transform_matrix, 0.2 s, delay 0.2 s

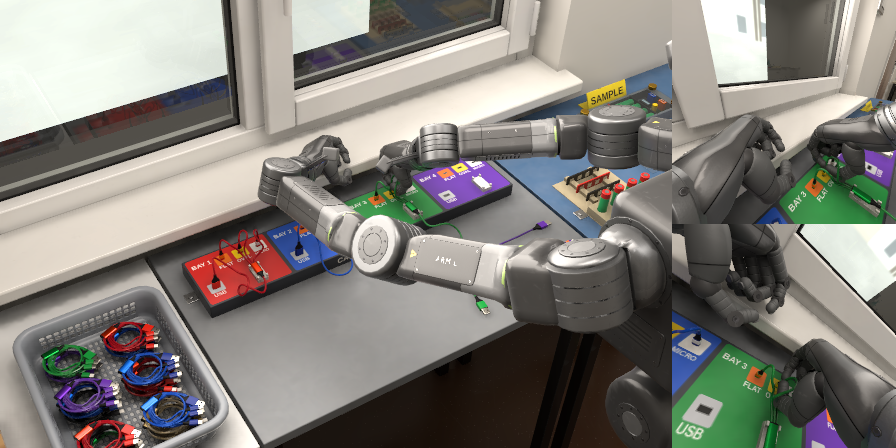R 652 87 45, 11 0 -99, 99 -7 11, 0, tips 18 37 105, 20 50 104, 7 45 63, -10 43 56, -22 42 51. L 684 166 102, -7 -72 -69, -86 40 -32, 5, tips 18 -32 107, 18 -62 108, 6 -44 74, -10 -40 66, -21 -39 60. Base. Camera -457 890 1160, 64 -39 -67, -52 -86 0
right matrix: 0.071 0.991 0.114 0.652 0.997 -0.072 0.003 0.087 0.011 0.113 -0.994 0.045; gripper: 0.000; thumb: 0.018 0.037 0.105; index: 0.020 0.050 0.104; middle: 0.007 0.045 0.063; ring: -0.010 0.043 0.056; little: -0.022 0.042 0.051
left matrix: -0.503 -0.861 -0.074 0.684 -0.575 0.396 -0.716 0.166 0.646 -0.317 -0.694 0.102; gripper: 0.005; thumb: 0.018 -0.032 0.107; index: 0.018 -0.062 0.108; middle: 0.006 -0.044 0.074; ring: -0.010 -0.040 0.066; little: -0.021 -0.039 0.060
base: 0.000 0.000 0.000

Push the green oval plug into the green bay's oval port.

right matrix: 0.074 0.992 0.103 0.653 0.997 -0.073 -0.008 0.083 0.000 0.103 -0.995 0.049; gripper: 0.012; thumb: 0.018 0.028 0.108; index: 0.018 0.067 0.108; middle: 0.006 0.044 0.071; ring: -0.010 0.041 0.062; little: -0.021 0.039 0.057
left matrix: -0.611 -0.785 -0.102 0.654 -0.587 0.536 -0.606 0.194 0.530 -0.311 -0.789 0.114; thumb: 0.017 -0.032 0.107; middle: 0.006 -0.044 0.075; ring: -0.010 -0.040 0.067
